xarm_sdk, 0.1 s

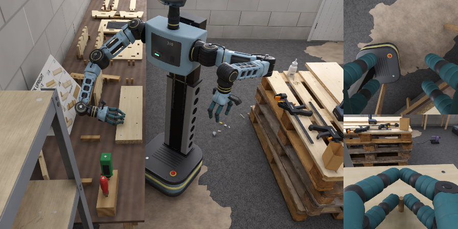R 413 -68 71, -57 79 -25, 81 59 1, 0, tips 19 -8 131, 19 5 131, -19 10 132, -19 -9 131. L 289 435 280, 0 0 -100, 99 -14 0, 54, tips 19 35 131, 19 -35 131, -19 -35 131, -19 35 131. Base. Camera 1245 798 1105, -64 -42 -65, -58 82 5
right.set_servo_cartesian([412.6, -67.9, 71.5, 176.9, -75.4, 128.9])
right.set_gripper_position(0)
right.move_thumb(18.9, -7.7, 130.7)
right.move_index(18.6, 5.4, 130.8)
right.move_middle(-18.6, 10.4, 131.5)
right.move_ring(-18.6, -9.4, 131.2)
left.set_servo_cartesian([288.9, 435.2, 280.1, 179.9, 0.1, 82.0])
left.set_gripper_position(413)
left.move_thumb(18.6, 35.4, 131.4)
left.move_index(18.6, -35.1, 131.3)
left.move_middle(-18.6, -35.1, 131.4)
left.move_ring(-18.6, 35.4, 131.3)
base.move(0.0, 0.0, 0.0)

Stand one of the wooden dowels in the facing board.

right.set_servo_cartesian([412.5, -67.6, 69.6, 177.0, -75.3, 128.8])
right.move_thumb(18.9, -5.7, 129.9)
right.move_index(18.6, 1.4, 129.3)
right.move_middle(-18.6, 4.2, 129.4)
right.move_ring(-18.6, -3.3, 128.8)
left.set_gripper_position(416)
left.move_thumb(18.6, 35.5, 131.7)
left.move_index(18.6, -35.4, 131.3)
left.move_middle(-18.6, -35.8, 131.6)
left.move_ring(-18.6, 35.7, 131.3)
